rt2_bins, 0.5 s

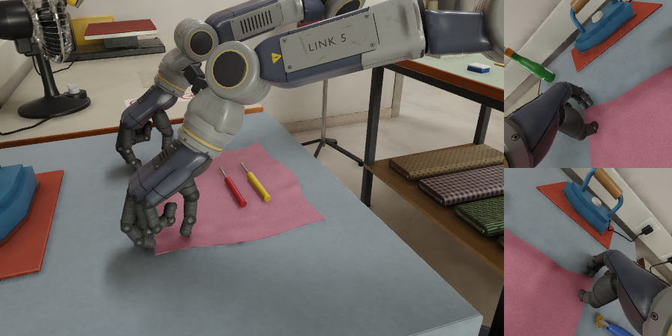R 669 -275 18, 0 0 -100, 100 4 0, 33, tips 15 22 124, 23 71 126, 6 71 125, -10 40 66, -22 39 60. L 666 -27 17, 0 0 -100, -100 -4 0, 34, tips 15 -22 124, 24 -72 126, 7 -71 125, -10 -40 66, -22 -39 59. Camera 675 456 346, -24 -86 -45, -96 29 -4

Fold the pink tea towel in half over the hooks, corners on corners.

0 127 128 120 128 128 128 166 128 128 128 128 128 128 128 128 128 128 128 128 128 128 128 127 128 119 128 128 128 163 128 127 129 128 128 128 128 128 128 128 128 128 128 128 128
